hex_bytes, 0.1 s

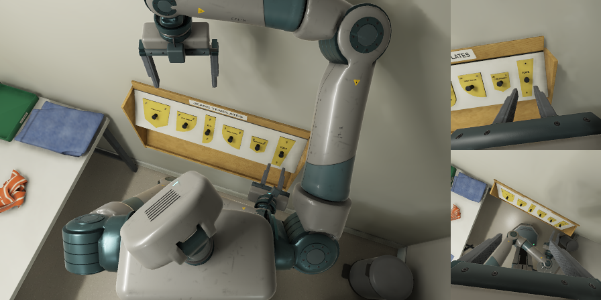R -97 642 455, 0 100 0, 100 0 1, 128. L 182 1104 391, 29 47 83, 95 -1 -32, 43. Camera 2142, 0 92 39, 100 0 0

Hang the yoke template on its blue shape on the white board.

7FD7FE8008008008000007A97EA7B4800800800AAF
